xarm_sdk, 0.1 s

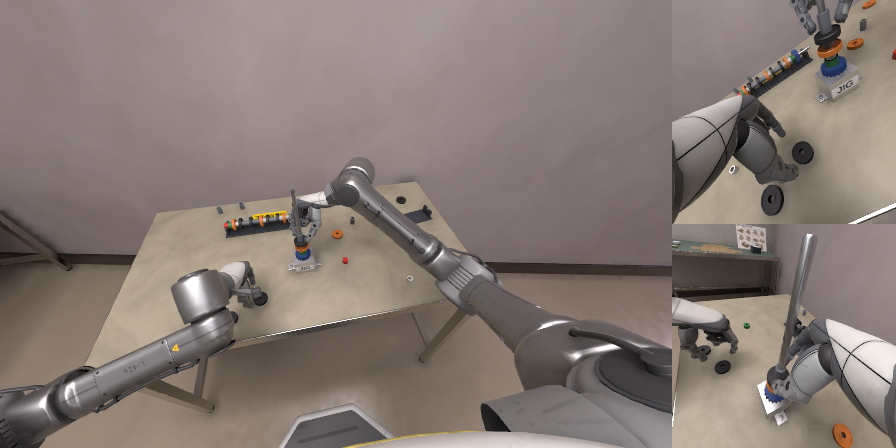R 588 -2 903, -30 30 -90, 70 72 0, 14, tips 15 30 134, 17 72 135, 7 48 74, -11 45 66. L 490 151 809, 0 -8 -100, -100 -1 0, 32, tips 13 -17 134, 16 -84 135, 7 -47 80, -11 -44 71. Base. Camera 134 -14 1402, 68 -13 -72, -19 -98 0
right.set_servo_cartesian([587.6, -2.4, 902.7, 179.9, -25.3, 135.8])
right.set_gripper_position(113)
right.move_thumb(15.2, 30.1, 133.6)
right.move_index(16.8, 72.2, 135.0)
right.move_middle(6.9, 47.8, 74.1)
right.move_ring(-10.8, 45.2, 66.1)
left.set_servo_cartesian([489.5, 150.9, 809.2, 180.0, -4.8, -89.6])
left.set_gripper_position(265)
left.move_thumb(13.1, -17.3, 134.4)
left.move_index(15.8, -84.3, 135.4)
left.move_middle(6.9, -47.4, 80.3)
left.move_ring(-11.1, -43.8, 71.0)
base.move(0.0, 0.0, 0.0)

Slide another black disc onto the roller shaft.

right.set_servo_cartesian([587.6, -2.5, 902.8, 179.9, -25.3, 135.8])
right.set_gripper_position(100)
right.move_thumb(15.2, 30.1, 134.6)
right.move_index(16.0, 71.4, 135.1)
right.move_middle(6.9, 46.5, 78.2)
right.move_ring(-10.8, 44.3, 70.0)
left.set_servo_cartesian([489.3, 148.0, 802.3, 180.0, -4.8, -89.6])
left.set_gripper_position(266)
left.move_thumb(13.2, -17.1, 134.4)
left.move_index(15.8, -83.7, 135.4)
left.move_middle(6.9, -47.4, 80.4)
left.move_ring(-11.2, -43.4, 70.3)
base.move(0.1, 0.2, 0.0)
